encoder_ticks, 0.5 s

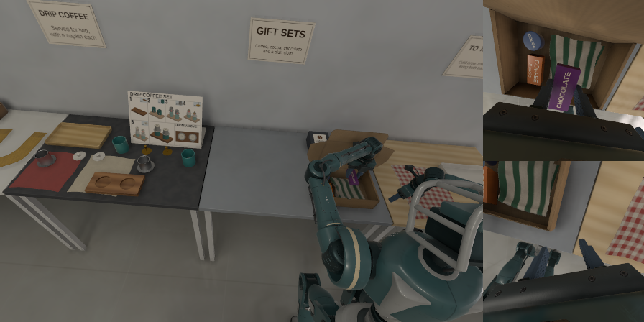R joints 104 49 -100 118 -89 77 -141, 431 -159 144, 18 11 -98, 50 -86 0, 59. L joints 94 12 -88 71 93 -94 59, 529 27 148, 1 0 -100, 1 -100 0, 40. Torso joints 337. Base. Camera -262 547 1058, 66 2 -75, 10 -99 5
3235,2609,911,3392,1039,2922,441,59,3120,2182,1044,2852,3101,980,2724,40,337,0,0,2048

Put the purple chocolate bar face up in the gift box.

3235,2609,911,3391,1039,2922,440,59,3120,2182,1044,2851,3102,980,2723,37,337,10,-36,2061
